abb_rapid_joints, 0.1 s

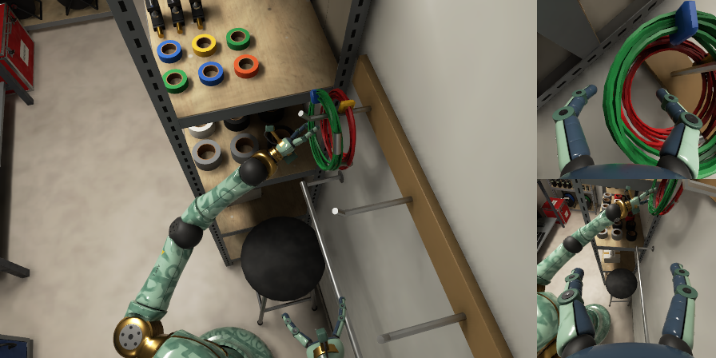R joints 145 39 -40 76 -77 112 -77, 265 -167 904, 68 57 -46, 70 -70 16, 83, tips 0 -50 96, 0 49 97. L joints 106 12 -52 52 -140 19 -13, 637 27 826, 84 -42 35, -52 -45 72, 59, tips 0 36 96, 0 -34 97. Torso joints 322. Camera 153 -152 1579, 38 23 -90, 51 -86 -1
T_ROB_R: MoveAbsJ [145.2,39.3,-39.7,76.1,-77.3,111.6,-77.3], vmax, fine, tool0;
T_ROB_R: g_MoveTo 83.2;
T_ROB_R: Set_thumb [0.0,-49.5,96.4];
T_ROB_R: Set_index [0.0,49.0,96.9];
T_ROB_L: MoveAbsJ [105.9,12.0,-52.3,51.8,-140.4,18.7,-13.3], vmax, fine, tool0;
T_ROB_L: g_MoveTo 59.1;
T_ROB_L: Set_thumb [0.0,35.5,95.9];
T_ROB_L: Set_index [0.0,-34.5,96.6];
Set_torso [322.3];

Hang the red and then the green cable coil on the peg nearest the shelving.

T_ROB_L: MoveAbsJ [104.4,14.8,-50.7,57.6,-142.1,21.5,-11.6], vmax, fine, tool0;
T_ROB_L: Set_index [0.0,-34.0,96.2];
